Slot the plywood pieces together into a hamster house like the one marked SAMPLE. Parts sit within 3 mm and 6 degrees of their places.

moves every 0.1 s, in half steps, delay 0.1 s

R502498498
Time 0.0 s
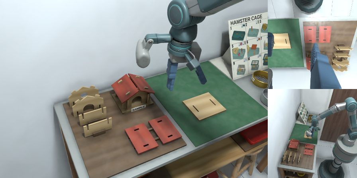C542 R533630398500600500401500488090e575511332

E509508
E527524
E544540
E546541
hold
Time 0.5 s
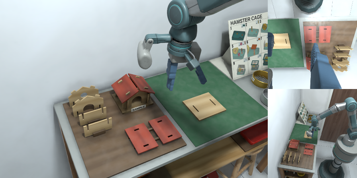C542 R533630398500600500401500488090e575511332

hold
hold
hold
hold
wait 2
B500502500
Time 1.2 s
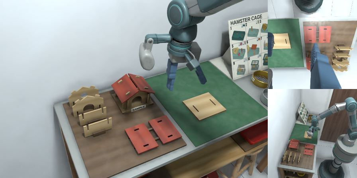C542 R533630398500600500401500488090e575511332

B500512500
B499527500
B499541500
B499552500
B499557500
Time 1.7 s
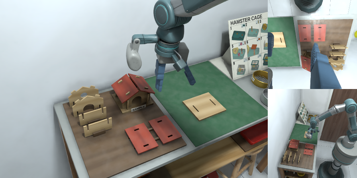C542 R521630396500600500401500488090e565511330

B499556500
B499551500
B499541500
B499526500
B499511500
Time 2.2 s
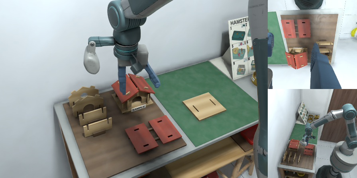C542 R493630392500600500401500488090e536511326

hold
hold
hold
hold
hold
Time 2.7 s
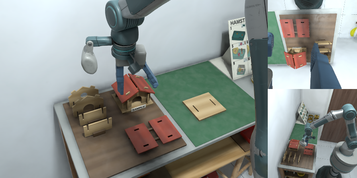C542 R494630392500600500401500488090e535511326

hold
R502498498500500500460
R496506500500496500460
R488516501500492500460
R486520502500482500460
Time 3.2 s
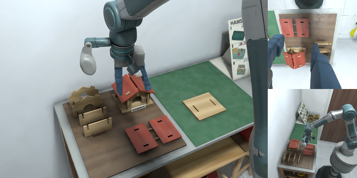C542 R492632392500600500401500485050e534512327

R486520502500472500473
R485518501500466500500
R487516501501464502500
R489516501501462503500
R489516500500462500500
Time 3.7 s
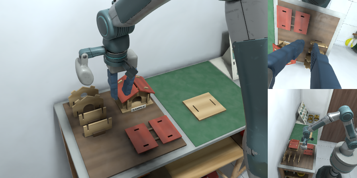C542 R488637393500600500409500459023e531515330

R488516501500464500500
R488516500500464500500
R490516500500464500500
R489514501500462500500
R489514503501462501500
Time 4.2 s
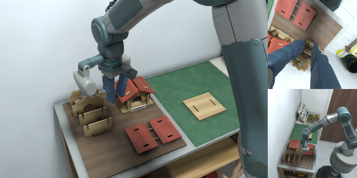C542 R484642394500600500431500428023e526518333

R489514503501464501500
R489514499498464501500
R489516498498462501500
R488516500500462500500
R488514502500464500500
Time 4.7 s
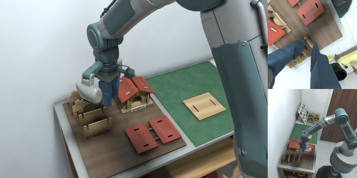C542 R481647395500600500457500410023e524521336

R488514503501464502500
R490516501501464502500
R490516501500462500500
R490516500500462500500
R490516501500464500500
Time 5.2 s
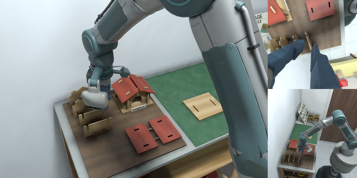C542 R477652396500600500494500400023e520525339

R490514501502464500500
R490516500502462500500
R490518499500464502500
R492518501500466502500
R493518503500470500500
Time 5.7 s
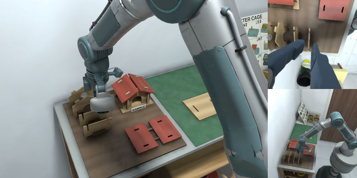C542 R474657397500600500527500404023e517528341

R492520500500474500500
R492524499500480500500
R496520499
R501516498502496501500
R503506499
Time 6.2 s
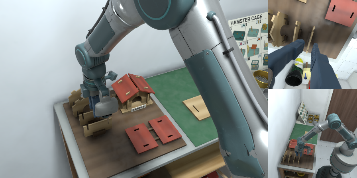C542 R472663397500600500541500409023e514532344

hold
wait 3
R503494497
hold
hold
hold
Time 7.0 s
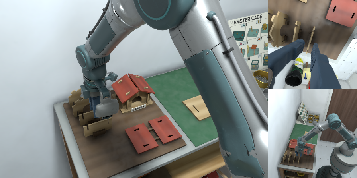C542 R472663397500600500542500409023e514532344

R501510498
R501522498
R500540500
R499552502
R500554500
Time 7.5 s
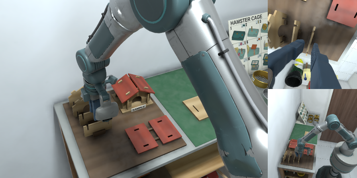C542 R472670397500600500542500409023e511537347

R502546501
R502536501
R501528503
R500518500
R502510501
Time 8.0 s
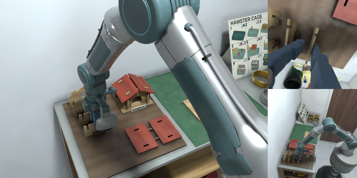C542 R471681398500600500542500409023e508543351

hold
R503498499
hold
hold
R501496498500500500477
hold
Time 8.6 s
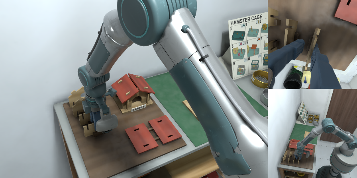C542 R471682398500600500542500409023e508544351

hold
hold
R503498499
hold
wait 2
R503484497
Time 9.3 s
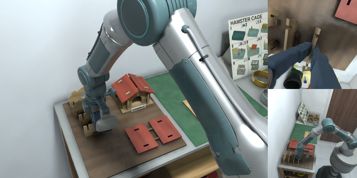C542 R471682398500600500542500409003e508544351

R503466497
R511446501
R522436506500502500500
R552442517499508502500
R580454528500514500500
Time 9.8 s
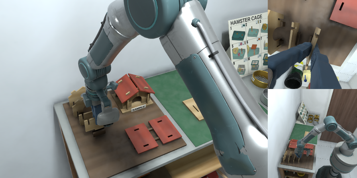C542 R473673399500600501541501409003e512537348

R597468533498522499500
R598478535500532500500
R596488533501536498500
R591492531501538498500
R590496528500538498500
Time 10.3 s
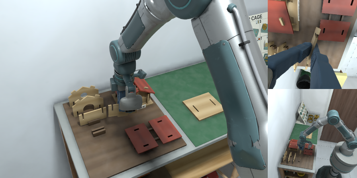C542 R499665408499600500516500401003e529530351

R591498529500538498500
R591500531500538500500
R591502530500540500500
R589502530500540498500
R588502530502538498500
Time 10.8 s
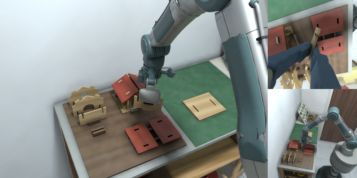C542 R523666417499600500479500402003e542531356

R590502529501538498500
R590504530500538500500
R590504530500538500500
R589504532502538499500
R589504529501538497500
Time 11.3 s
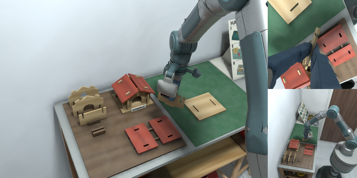C542 R544667425499600500449499414003e552533360

R588504529501538497500
R586504528502538499500
R587506529501538499500
R590508532501538499500
R594510533500536500500
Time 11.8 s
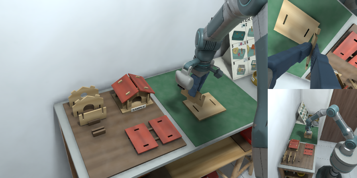C542 R568669433500600500422500437003e565538365

R592510533500528500500
R586512528501520498500
R572514523501512498500
R554514518
R532512511
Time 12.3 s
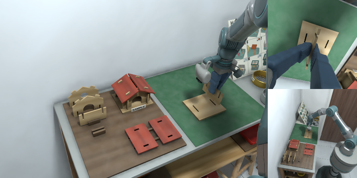C542 R592673441499600499410499457003e577547370

R516510503
R504504500
R499500497501500498500
hold
hold
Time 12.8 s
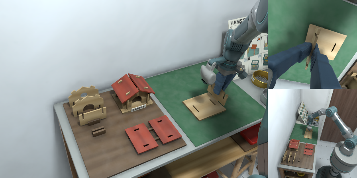C542 R597676443500600500410500457003e580551372

hold
hold
R496496498
R495496497
hold
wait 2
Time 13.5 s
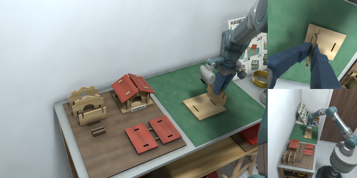C542 R596676443500600500410500457003e580551372

R496506498
R496514500
R495516502
R496512500
R496510498
R498508499
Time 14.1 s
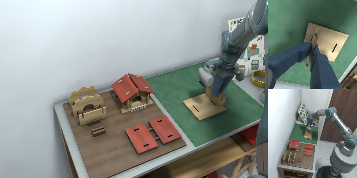C542 R595680444500600500409500457003e580553373

R498508499
R499508497
R499506497
hold
hold
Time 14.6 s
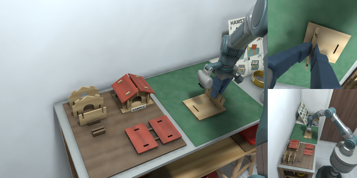C542 R595682444500600500410500457003e580555374

R501500498
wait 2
R501500498
hold
R503502499
hold
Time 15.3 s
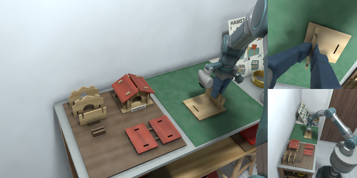C542 R596682444500600500410500457003e580555374

R501502498
R499500497
R497504496
R497506496
R497504496
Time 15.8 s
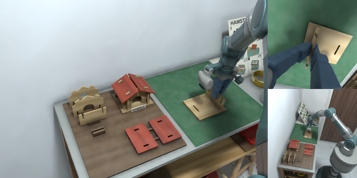C542 R596683444500600500409500457003e580556374

hold
hold
R497500496500500500510
R497498496500500500508
hold
hold
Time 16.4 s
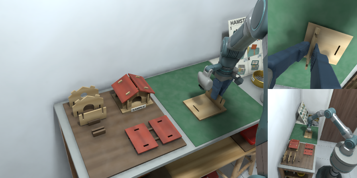C542 R596684444500600500409500457016e580556375

hold
hold
hold
R496482498502500501509
R495464497
R486440493
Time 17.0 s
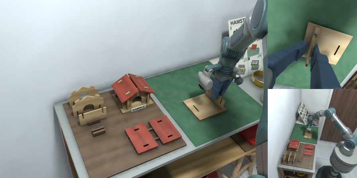C542 R596683444500600500410500457014e580555374

R472424489498498499500
R446422483498492499500
R422434478500484500500
R406450473500474500500
R404464472500468500500
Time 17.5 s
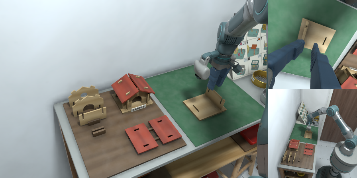C542 R583665440500600501413500450023e570539366

R404476473500464500500
R405482474499462502500
R405486474499460502500
R406492474499462501500
R407494474500462500500
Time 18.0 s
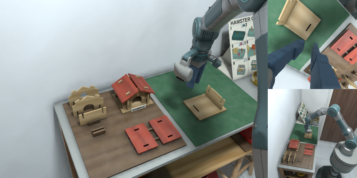C542 R560660434500600501433501426023e560534361

R406496474500462500500
R407496473498462501500
R407496475499462503500
R407498473501462502500
R408500474500462500500
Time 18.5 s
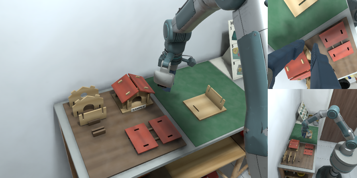C542 R532659427500600501467501406023e544531357

R408502472500462500500
R408502474500462502500
R409500474500462502500
R407500474498462502500
R408502473498462502500
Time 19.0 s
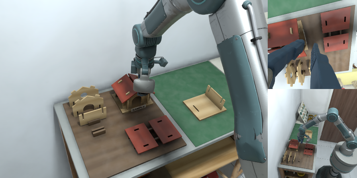C542 R507660421500600501502501400023e531532354

R407502475500462502500
R407504474500462500500
R403504474500464500500
R404508473501472502500
R411510475501482503500
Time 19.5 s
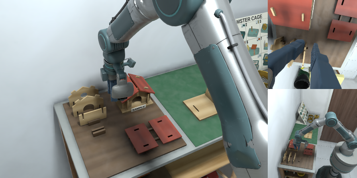C542 R481662414501600500535500406023e517537352

R428510480499490502500
R446514483499496502500
R469514490
R487512494
R497504497
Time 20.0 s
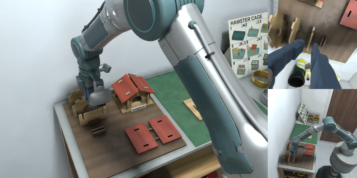C542 R465666410500600500541500409023e510542351

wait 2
R503498499
hold
R504498500
R507498499
hold
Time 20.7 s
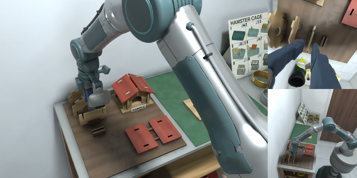C542 R465667410500600500541500409023e510542351

hold
hold
R501506498
R502518501
R501532503
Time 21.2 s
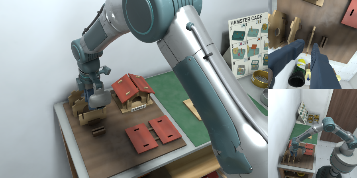C542 R465669411500600500541500409023e510543352

R501542503
R500542500
R500538500
R502528501
R503522499
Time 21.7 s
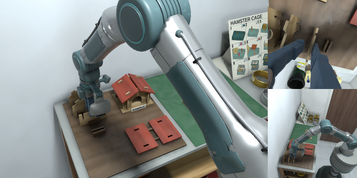C542 R465680412500600500541500409023e507550356

R502512501
R500508500
hold
hold
hold
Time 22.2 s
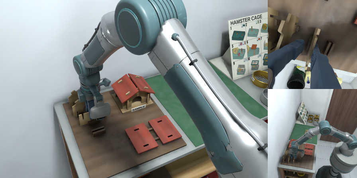C542 R465682412500600500541500409023e507552356

R503496499
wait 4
R501496498
hold
hold
R503496497
R503496497500500500477
hold
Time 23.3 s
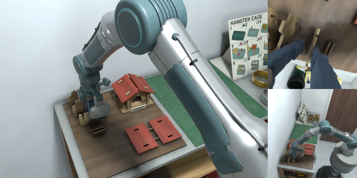C542 R465682412500600500541500409022e507552356

hold
hold
hold
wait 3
R501484498
R503468499
